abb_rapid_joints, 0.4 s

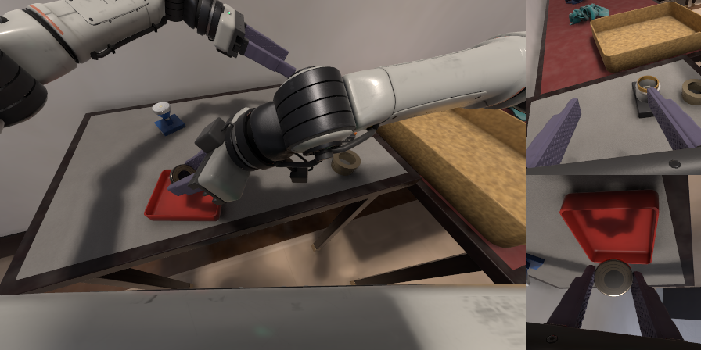R joints 100 23 -91 128 -113 46 44, 336 140 97, 21 73 -65, -96 27 0, 48. L joints 98 18 -91 53 -32 60 -64, 619 -65 178, 6 -88 -47, -100 -7 0, 89. Torso joints 253. Camera 143 -1 363, 59 -1 -81, -2 -100 0
T_ROB_R: MoveAbsJ [100.1,23.2,-90.9,127.9,-112.7,46.1,44.2], vmax, fine, tool0;
T_ROB_R: g_MoveTo 47.7;
T_ROB_L: MoveAbsJ [97.8,17.9,-90.9,52.8,-32.2,59.6,-63.6], vmax, fine, tool0;
T_ROB_L: g_MoveTo 88.5;
Set_torso [253.4];

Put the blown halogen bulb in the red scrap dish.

T_ROB_R: MoveAbsJ [98.7,22.1,-91.6,127.0,-115.0,45.9,44.6], vmax, fine, tool0;
T_ROB_R: g_MoveTo 33.8;
T_ROB_L: MoveAbsJ [97.7,17.9,-90.8,52.7,-32.1,59.7,-63.7], vmax, fine, tool0;
